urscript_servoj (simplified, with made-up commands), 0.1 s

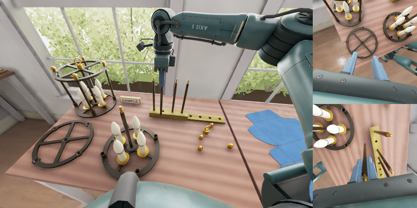R joints 112 26 -101 80 -72 92 -19, 520 -127 269, 1 0 -100, 94 -34 1, 11. L joints 127 74 -102 81 -65 97 -43, 457 433 355, 23 -36 -91, -83 -56 1, 37. Torso joints 381. Base. Camera 112 -17 517, 74 -16 -66, -21 -98 0
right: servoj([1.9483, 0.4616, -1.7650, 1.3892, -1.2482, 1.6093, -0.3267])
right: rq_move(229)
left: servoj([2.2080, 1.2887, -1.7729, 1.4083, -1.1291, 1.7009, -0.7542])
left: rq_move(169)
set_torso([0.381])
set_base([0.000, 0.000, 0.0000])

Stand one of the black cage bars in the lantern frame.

right: servoj([1.9796, 0.4819, -1.7378, 1.5757, -1.2166, 1.5979, -0.1591])
right: rq_move(237)
set_base([0.000, 0.000, -0.0004])
